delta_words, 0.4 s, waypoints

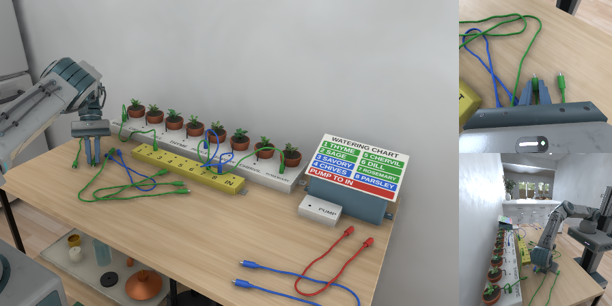R -399 610 970, 12 81 -57, -98 0 -21, 12. Base. Camera 625, 2 51 86, 100 -4 0

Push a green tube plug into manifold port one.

R right 10 up 53 away 3 tipaway 10 cw 5 tipleft 2 close 12 B500500500
